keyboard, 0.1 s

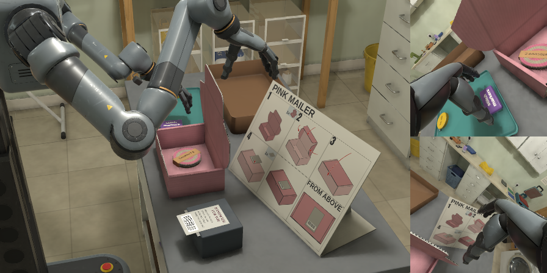R 101 671 1281, 0 100 -1, 97 1 23, 96, tips 17 -13 122, 29 106 123, 6 107 125, -18 107 121. L -122 968 1590, 0 100 -1, -99 0 -13, 96, tips 17 10 123, 29 -103 124, 6 -104 124, -18 -104 121. Base. Camera 1044, -1 56 83, 100 1 0

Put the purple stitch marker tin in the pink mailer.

L> f11 s1 e1
